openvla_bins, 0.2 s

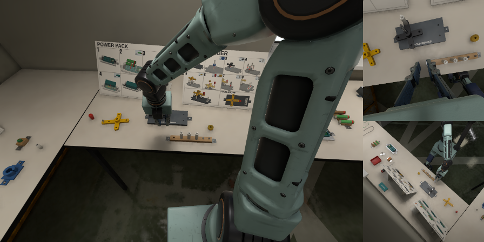R -80 4 667, 0 43 90, 100 -2 1, 22. Base. Camera 1427, 0 -65 -76

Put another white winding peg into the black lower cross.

158 141 119 135 142 146 41 128 128 128
